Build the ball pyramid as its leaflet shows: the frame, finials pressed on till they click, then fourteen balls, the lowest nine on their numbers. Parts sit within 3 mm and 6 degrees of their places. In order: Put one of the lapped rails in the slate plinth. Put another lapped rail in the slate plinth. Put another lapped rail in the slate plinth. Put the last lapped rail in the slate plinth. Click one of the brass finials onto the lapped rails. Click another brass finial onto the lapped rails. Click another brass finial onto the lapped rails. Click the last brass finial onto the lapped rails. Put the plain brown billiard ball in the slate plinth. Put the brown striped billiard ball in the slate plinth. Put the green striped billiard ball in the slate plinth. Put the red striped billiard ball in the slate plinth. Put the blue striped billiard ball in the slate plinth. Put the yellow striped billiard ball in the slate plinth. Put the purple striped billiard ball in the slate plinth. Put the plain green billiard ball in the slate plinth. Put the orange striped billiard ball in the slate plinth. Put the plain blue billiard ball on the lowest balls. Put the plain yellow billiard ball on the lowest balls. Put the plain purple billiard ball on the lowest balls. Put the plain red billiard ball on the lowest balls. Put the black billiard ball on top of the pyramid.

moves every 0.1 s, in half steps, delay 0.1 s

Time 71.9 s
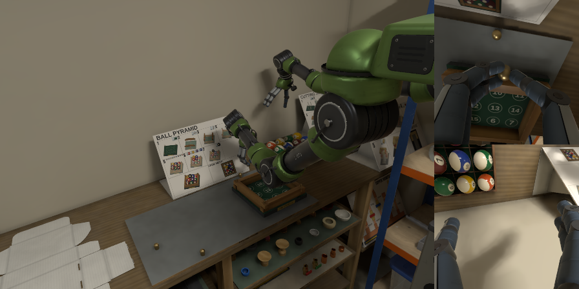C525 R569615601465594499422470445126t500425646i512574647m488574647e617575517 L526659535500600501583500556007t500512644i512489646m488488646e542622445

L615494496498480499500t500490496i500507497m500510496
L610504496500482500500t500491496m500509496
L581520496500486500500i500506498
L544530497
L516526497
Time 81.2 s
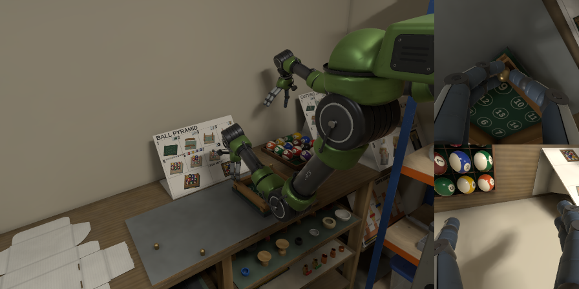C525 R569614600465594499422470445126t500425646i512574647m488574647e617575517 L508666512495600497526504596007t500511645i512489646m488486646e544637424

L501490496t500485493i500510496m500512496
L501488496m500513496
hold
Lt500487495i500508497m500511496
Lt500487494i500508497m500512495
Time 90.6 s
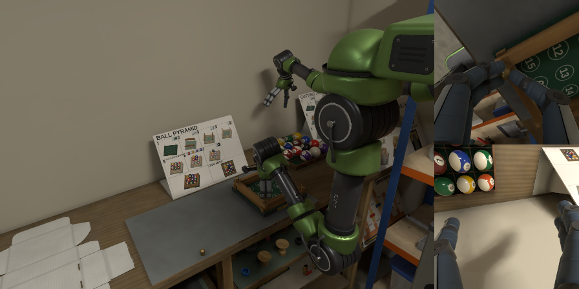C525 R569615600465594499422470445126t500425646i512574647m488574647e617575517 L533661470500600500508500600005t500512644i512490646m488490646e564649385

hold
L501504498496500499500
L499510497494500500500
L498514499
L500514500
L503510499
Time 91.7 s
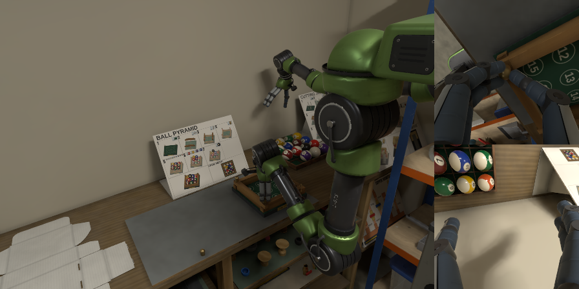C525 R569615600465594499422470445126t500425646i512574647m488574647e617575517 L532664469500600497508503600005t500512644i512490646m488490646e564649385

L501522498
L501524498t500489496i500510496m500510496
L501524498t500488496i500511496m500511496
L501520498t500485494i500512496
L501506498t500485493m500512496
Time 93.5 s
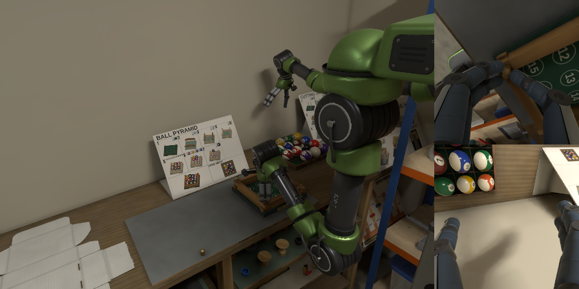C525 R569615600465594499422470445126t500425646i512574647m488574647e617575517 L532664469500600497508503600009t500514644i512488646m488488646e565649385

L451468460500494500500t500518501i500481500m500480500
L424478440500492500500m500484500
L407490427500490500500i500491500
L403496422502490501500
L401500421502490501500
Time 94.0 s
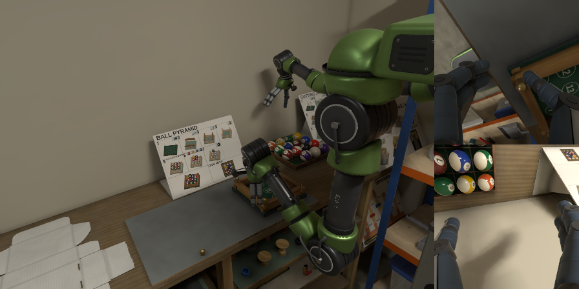C525 R569615600465594499422470445126t500425646i512574647m488574647e617575517 L520659461500600498504502600046t500532645i512469646m488469646e564649385

L401500421502490501500
L401500421500490500500
L401500421499490502500
L401498421499490502500
L401498423499490502500
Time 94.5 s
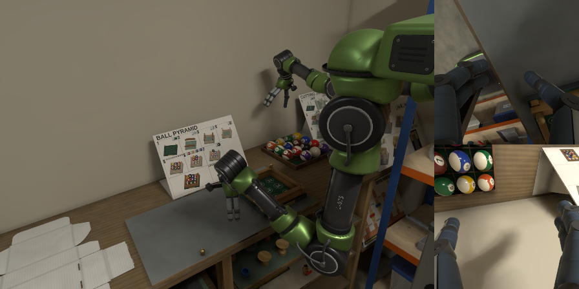C525 R569615600465594499422470445126t500425646i512574647m488574647e617575517 L498659443501600500496500600048t500533645i512468646m488468646e561649386

L401500423499490502500
L404506424499490502500
L420528434500492500500
L440548450500494500500
L465558472
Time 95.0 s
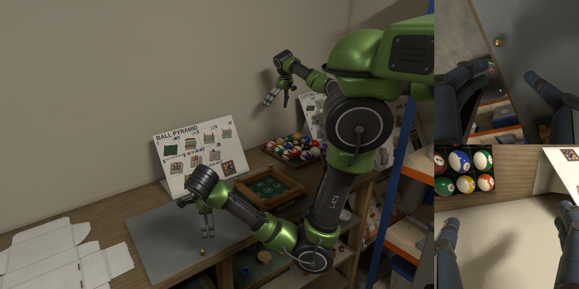C525 R569615600465594499422470445126t500425646i512574647m488574647e617575517 L477661427501600500489500599048t500533645i512468646m488468646e551648388

L488556487
L500536496
L503516499
hold
hold
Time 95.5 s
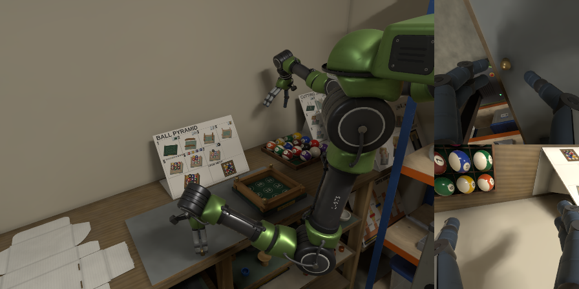C525 R569615600465594499422470445126t500425646i512574647m488574647e617575517 L472671423501600500487500599048t500533645i512468646m488468646e552648387

hold
L503514499t500492500i500508500m500508500
L503530499t500489500i500511500m500512500
L504540501t500489500i500511500m500512500
L502536501t500489500i500511500m500512500
L502524501t500489500i500511500m500512500
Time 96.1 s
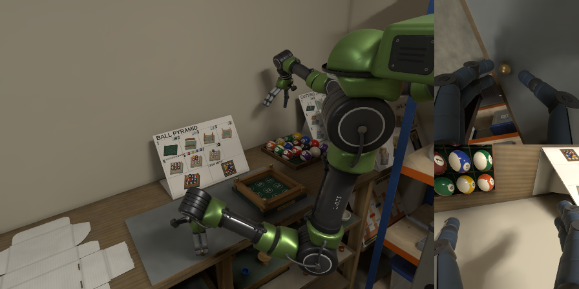C525 R569615600465594499422470445126t500425646i512574647m488574647e617575517 L472675423501600500487500599029t500523645i512477646m488477647e554648386

Lt500498500i500501500m500502500
L503502499t500490496i500508497m500508497
Lt500482491i500515494m500515494
Lt500475487i500520492m500520491
Lt500483492i500516494m500514494
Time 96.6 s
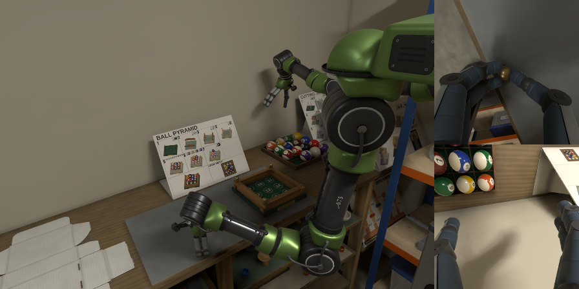C525 R569615600465594499422470445126t500425646i512574647m488574647e617575517 L472679423500600500487500599007t500511643i512487645m488489645e555648386

hold
L501494498t500484492i500516493m500513494
L501470498t500483492i500517493m500514494
L503440499
L506406502
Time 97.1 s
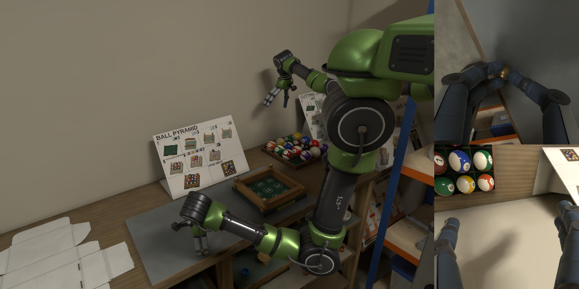C525 R569615600465594499422470445126t500425646i512574647m488574647e617575517 L472677423500600500487500599005t500510643i512487645m488490645e554648386

L516388508500504500500t500482491m500515494
L545402527500514500500i500517492
L577432550500524500500
L602466565500532500500
L612484571500534500500t500484492i500516493m500513494
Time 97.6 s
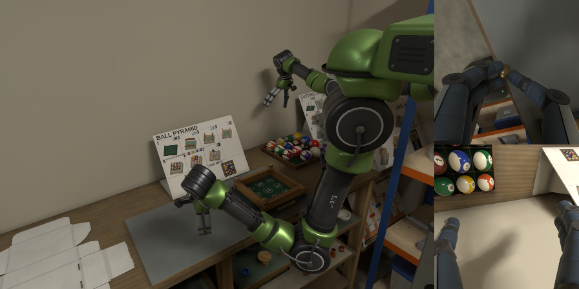C525 R569615600465594499422470445126t500425646i512574647m488574647e617575517 L479658428500600500494500600004t500510643i512488645m488490645e550647388

L616494573501536498500
L616500573501536498500
L615500575501536498500
L615502575501536498500t500485493i500515494
L615500575501538498500
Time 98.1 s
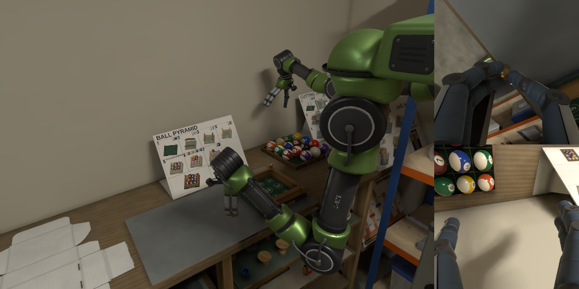C525 R569615600465594499422470445126t500425646i512574647m488574647e617575517 L503656444499600500521501598004t500510643i512488645m488490645e559648387

L615500575503538499500i500514494
L615500575503536499500m500512494
L615500575503536499500
L615500575501536498500
L615500575501536498500t500486494m500512495
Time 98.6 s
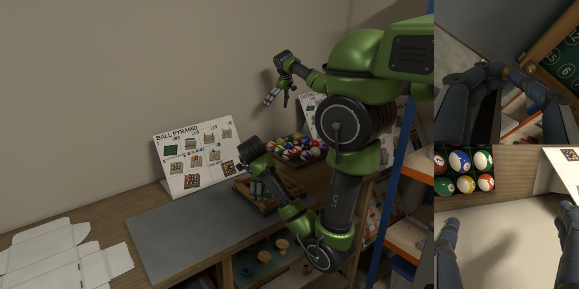C525 R569615600465594499422470445126t500425646i512574647m488574647e617575517 L528656461499600500547501588004t500510643i512488645m488490645e562649388

L615500575501536498500
L615500575501536498500
L615500575501536498500
L615500575501536498500
L613502574503536497500
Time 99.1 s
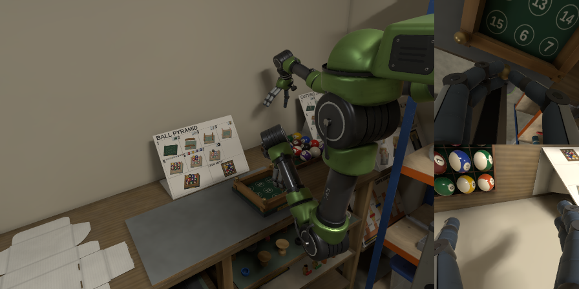C525 R569615600465594499422470445126t500425646i512574647m488574647e617575517 L554656478499600499570501572004t500510643i512488645m488490645e562648397

L608504572503536497500
L582518554501526498500t500486494m500511495
L551530534501516498500
L523528513
L508516503
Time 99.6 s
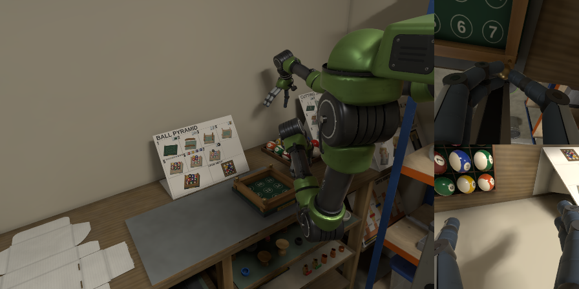C525 R569615601465594499422470445126t500425646i512574647m488574647e617575517 L573658491499600499584501555004t500511643i512488645m488490645e564646408

hold
hold
hold
L503506499499502508500t500487495i500513495
L503512499497502514500
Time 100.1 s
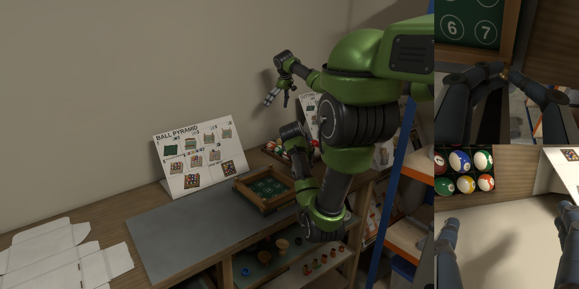C525 R569615600465594499422470445126t500425646i512574647m488574647e617575517 L575661493500600500585500553004t500510644i512488645m488490645e564646407

L503516499498500512500
L501516498t500488494i500512495m500510496
L501518498t500488495m500509496
L501520498t500489495i500511495
L501522498m500508496
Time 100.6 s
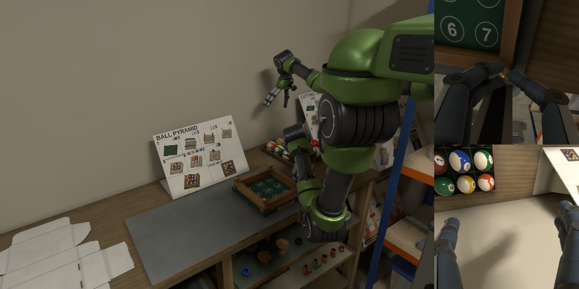C525 R569615600465594499422470445126t500425646i512574647m488574647e617575517 L575665493494600499584506553005t500511644i512488646m488490645e565646407

L501526498t500490496m500508497
L499526497m500509497
L500520496t500486493i500512496m500512496
L499506497t500484492i500514495m500513495
L499494497
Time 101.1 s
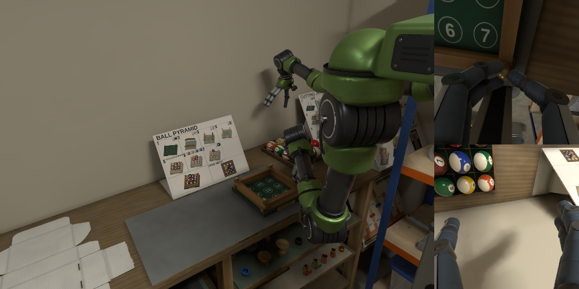C525 R569615600465594499422470445126t500425646i512574647m488574647e617575517 L575665493494600499585506553004t500510643i512488645m488490645e565646406

L500492496t500484492i500515495m500514495
hold
L501494496
hold
Lt500485493i500512495m500511495
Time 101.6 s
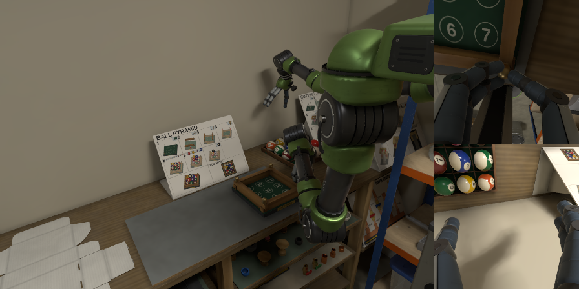C525 R569615601465594499422470445126t500425646i512574647m488574647e617575517 L575665493494600499585506553004t500510643i512488646m488490646e565646406

R503496497 Lt500487494i500511495m500510495
R515480506504506500500 Lt500488494
R529460519506512500500 Lt500488495m500509496
R551434534511520500500 Li500510496
R566414546515526499500 Lt500489495
R579400551519530501500 Lt500488495i500511496m500510496
